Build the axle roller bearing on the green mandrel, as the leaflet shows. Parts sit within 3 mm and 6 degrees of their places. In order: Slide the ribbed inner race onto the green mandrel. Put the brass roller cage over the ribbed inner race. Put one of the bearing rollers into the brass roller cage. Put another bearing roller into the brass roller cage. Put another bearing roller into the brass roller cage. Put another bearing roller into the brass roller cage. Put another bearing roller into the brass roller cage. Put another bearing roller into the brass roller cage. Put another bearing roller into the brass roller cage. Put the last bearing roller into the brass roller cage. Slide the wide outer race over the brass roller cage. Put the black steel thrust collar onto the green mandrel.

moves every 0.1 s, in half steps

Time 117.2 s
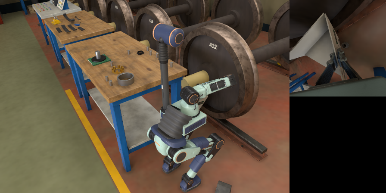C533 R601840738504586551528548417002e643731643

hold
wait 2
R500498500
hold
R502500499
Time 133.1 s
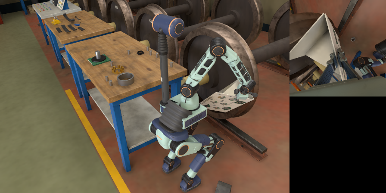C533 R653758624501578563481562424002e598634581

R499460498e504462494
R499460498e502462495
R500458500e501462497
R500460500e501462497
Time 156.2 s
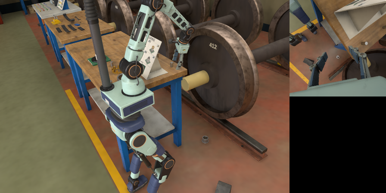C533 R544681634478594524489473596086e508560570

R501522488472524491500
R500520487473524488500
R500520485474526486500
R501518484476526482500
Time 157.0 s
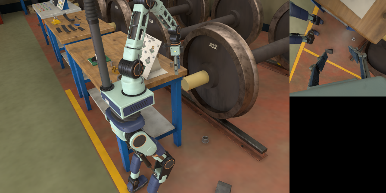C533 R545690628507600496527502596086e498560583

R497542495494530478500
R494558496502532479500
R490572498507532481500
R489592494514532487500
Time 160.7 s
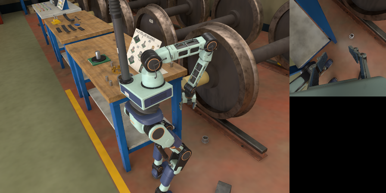C533 R562777632500591542600499501086e586630591

B566496500
B567496499
B567496499
B566496500
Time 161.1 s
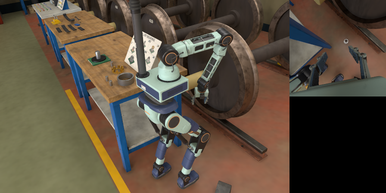C533 R591777649500591542600499501086e612630606

B563496500
B558496500
B553497500
B547497500
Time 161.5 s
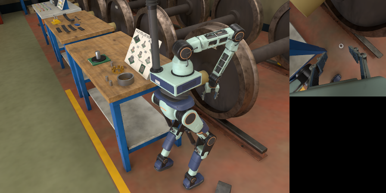C533 R613778662500591542600499501086e635630619

B539498499
B530498499
B522499500
B512499500
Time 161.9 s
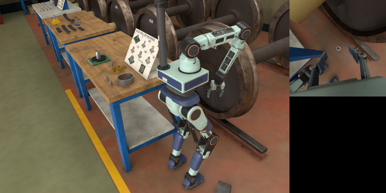C533 R624778667500591542600500501086e647630626

hold
hold
hold
hold
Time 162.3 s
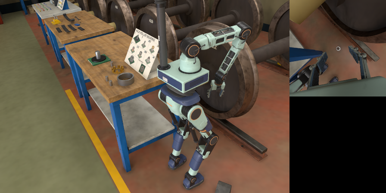C533 R624777668500591542600499501086e648630626

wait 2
R500506500
R500512500e500512500
R500520500e500520500
R500526500e500526500
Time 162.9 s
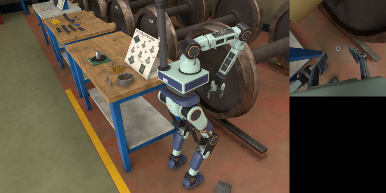C533 R624780668500591542600499501086e648632627

R500532500e500532500
R500538500e500538500
R500544500e500544500
R500550500e500550500
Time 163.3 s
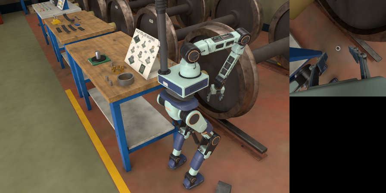C533 R624789668500591542600499501086e648641627

R500548500e500548500
R502546499e500546500
R502544499e500544500
R500542500e500542500
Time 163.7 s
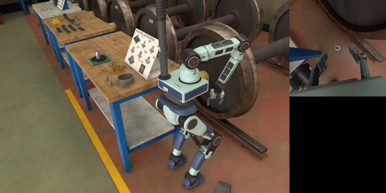C533 R624799668500591542600499501086e648652627

R500538500e500540500
R500534500e500534500
R500534500e500534500
R500536500e500534500
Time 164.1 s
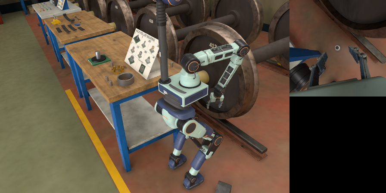C533 R624807668500591542600499501086e648660626

R500540500e500540500
R500540500e500540500
R500538500e500538500
R500538500e500538500
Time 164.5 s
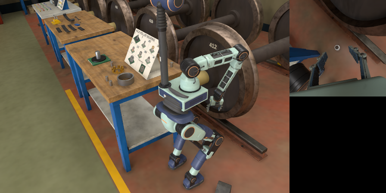C533 R624816668500591542600499501086e648668626

R500538500e500538500
R500534500e498534501
R500538500e498538501
R500544500e500544500
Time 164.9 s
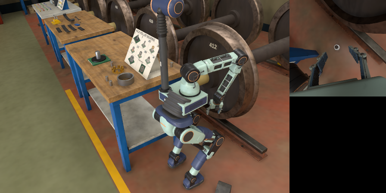C533 R624824668500591542600499501086e648677627

R500546500e500546500
R500546500e500546500
R500546500e500546500
R500544500e500544500
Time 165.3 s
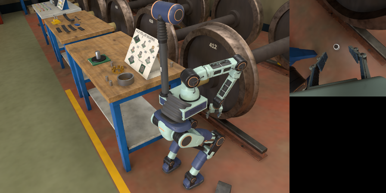C533 R624835668500591542600499501086e648687626

R500542500e500542500
R500542500e500542500
R500542500e500542500
R500540500e500540500
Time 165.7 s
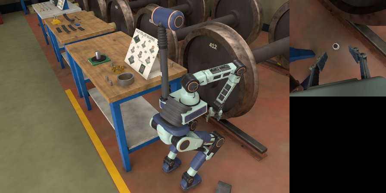C533 R624844668500591542600499501086e648696626

R500540500e500540500
R500538500e499538503
R500540500e499538503
R500540500e500540500
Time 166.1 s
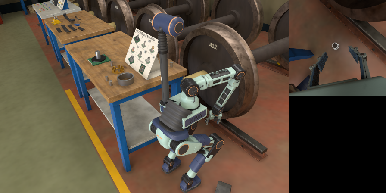C533 R624852668500591542600499501086e648705627

R500538500e500538500
R500536500e500536500
R500536500e500536500
R500536500e500536500
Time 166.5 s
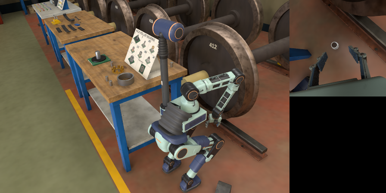C533 R624861668500591542600499501086e648713627

R500532500e500532500
R500526500e498526501
R500518500e498518501
R500512500
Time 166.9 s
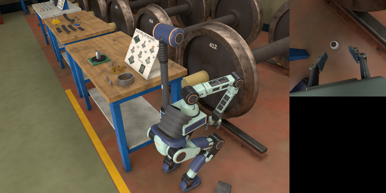C533 R624867668500591542600499501086e648719627

hold
hold
hold
R501504502
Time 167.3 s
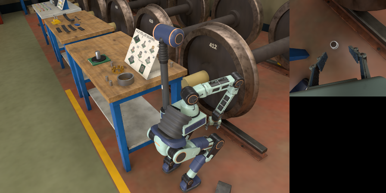C533 R624867668500591542600499501086e648720627

R498516505500498500500
R492532512500494500500
R489552520500490500500
R486568526500486500500
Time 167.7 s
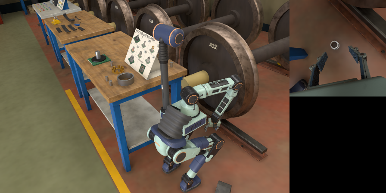C533 R623876671498591542600500506086e648727629

R484572527500486500500e491574524
R484574527500486500500e488574526
R484572527500486500500e487568519
R486570526500488500500e484570514
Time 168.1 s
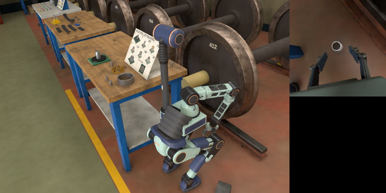C533 R619892677493591542599500517086e646743633

R487562524500488500500e483562512
R490548516500490500500e486548508
R494528511
R496516506500498500500
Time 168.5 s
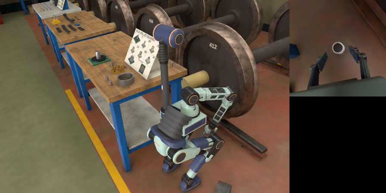C533 R617901680490591541597500523086e643753635

R499508503
hold
R500500500
hold
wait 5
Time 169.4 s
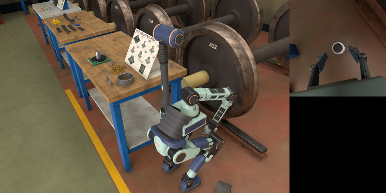C533 R617902681490591541597500523086e643754635

R497500499
hold
R500500500
hold
R501504502
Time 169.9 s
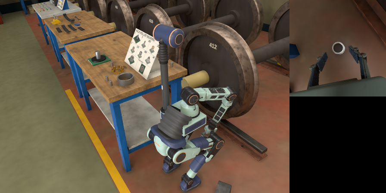C533 R617902681490591541597500523086e643754635

R499518507
R497532512
R496542515
R495548518
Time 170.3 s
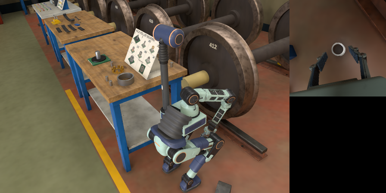C533 R616907682490591541597500523086e641761635

R495548518
R497544517
R497532512
R498520510
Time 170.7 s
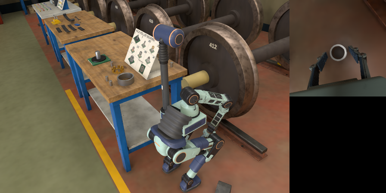C533 R615918686490591541597500524086e636771634

hold
R500502500
R502500499500500500460
R502500499500500500460
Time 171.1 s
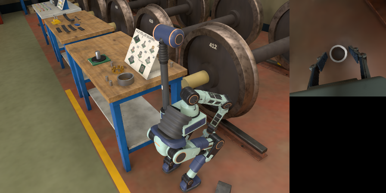C533 R615919687490591541597500523086e636772634

R500500500500500500460
R500500500500500500460
R500500500500500500460
R497500499500500500460
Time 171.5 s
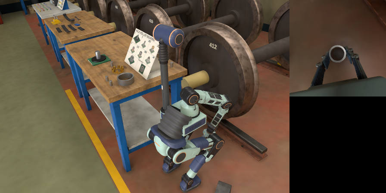C533 R615919687490591541597500523056e636772634

R497500499500500500490
R497502499500500500490
R498502501500500500490
hold
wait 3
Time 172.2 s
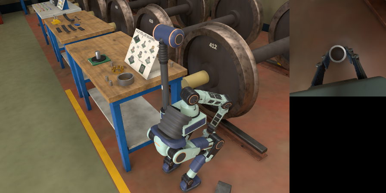C533 R615919687490591541597500523056e636772634

R500482500
R500460500e514456520
R503440503e518438525
R502430499e521432517
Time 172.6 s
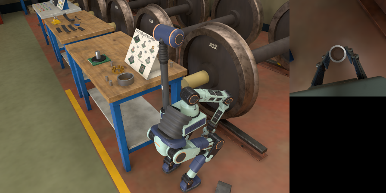C533 R615912687490591541597500523056e638764638

R508414498e527414510
R514402496e527404505
R515396495e522398501
R515390495e518396492
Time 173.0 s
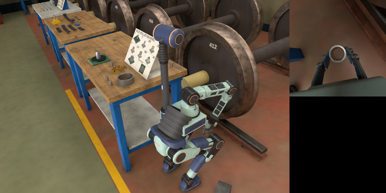C533 R617891686491591541597500523056e643743640

R517388494e515392484
R517390494e510392478
R515392493501502502500e502396475
R514390492501504502500
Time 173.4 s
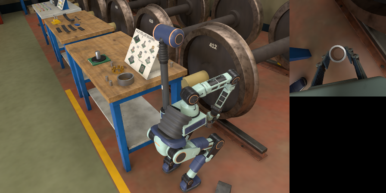C533 R621864684491591541598500522056e645719637

R514390492500504500500
R516388491500506500500
R515390489500506500500
R515392489501506502500
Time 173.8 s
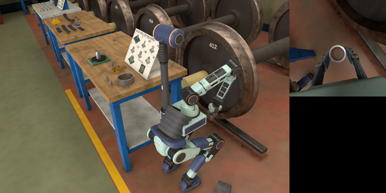C533 R624843682493591541598500518056e641695629

R514390492501508502500
R513390490500508500500
R515390489502508499500
R515392489502508499500
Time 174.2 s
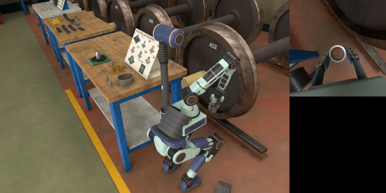C533 R628815680496591542599500511056e631674615

R515392489501508502500
R513392490501508502500
R515390489500508500500e436444424
R515390489500508500500e435454426
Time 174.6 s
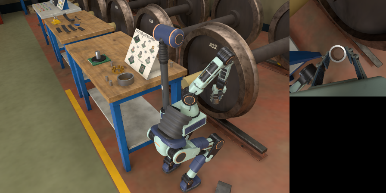C533 R631791677498591541600500504056e617659599

R516392491503508501500e432462432
R514394492503508501500e428466445
R513412494502506499500e440474461
R512428497502506499500e453482473
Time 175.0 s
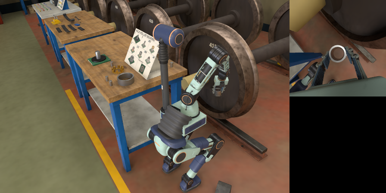C533 R633772675501591541600500499056e601650588

R508454498e471492485
R504474500
R503488501
hold
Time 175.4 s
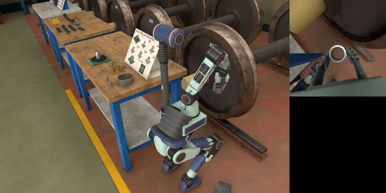C533 R634765675501591542600500498056e597649586

hold
hold
R500494500
R500488500e498490501
R502480499e500480500
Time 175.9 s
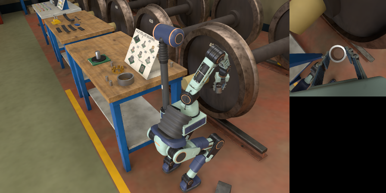C533 R634764675501591542600500498056e597648586

R500474500e500474500
R500468500e500468500
R500460500e500462500
R500454500e497458499
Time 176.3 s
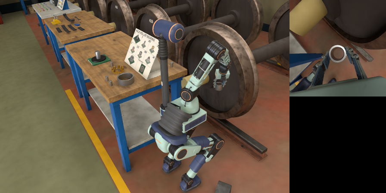C533 R634756675501591542600500498056e597641586

R499450498e495456498
R499444498e492454497
R500448500e495456498
R500456500e498458501
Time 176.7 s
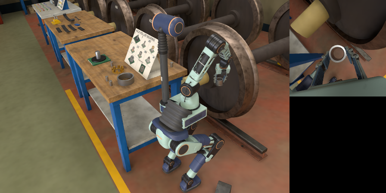C533 R634745675501591542600500498056e595631585

R500460500e500460500
R500458500e499460498
R502458499e501460497
R501458497e499460498
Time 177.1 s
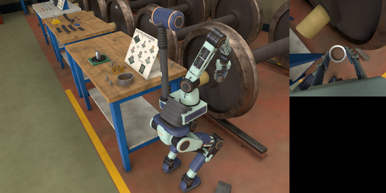C533 R634738675501591542600500498056e596622585

R499456498e497458499
R498458501e500458500
R500456500e500458500
R500456500e500458500
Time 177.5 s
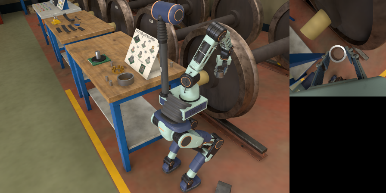C533 R634727675501591542600500498056e596613585

R500456500e497458499
R500456500e499460498
R499458498e499460498
R502456499e497458499
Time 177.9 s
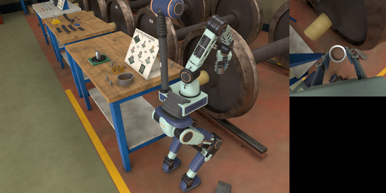C533 R634718675501591542600500498056e595604585

R500456500e497460499
R500458500e499460498
R500460500e502460499
R500458500e500458500
